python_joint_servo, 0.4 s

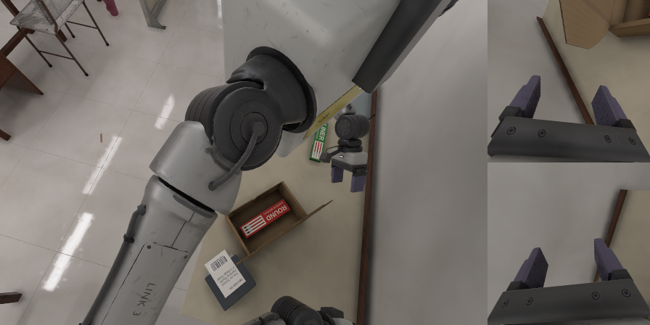R joints 47 69 -89 126 -16 -34 -21, 445 -246 311, 77 41 -49, -29 -46 -84, 72. L joints -43 10 -19 132 16 -40 76, 213 84 200, 61 -49 -63, -63 19 -75, 79. Torso joints 584. Base. Camera 176 -351 923, -28 30 -91, 66 75 4
right.servo_j([0.816, 1.204, -1.549, 2.201, -0.276, -0.590, -0.374])
right.gripper.move(0.072)
left.servo_j([-0.756, 0.172, -0.337, 2.298, 0.274, -0.702, 1.321])
left.gripper.move(0.079)
torso.move(0.584)
base.move(0.000, 0.000, 0.000)

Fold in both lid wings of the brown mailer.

right.servo_j([0.382, 1.408, -1.311, 2.249, -0.690, -0.442, 0.534])
left.servo_j([-0.602, 0.461, -0.539, 2.331, 0.163, -0.697, 1.009])
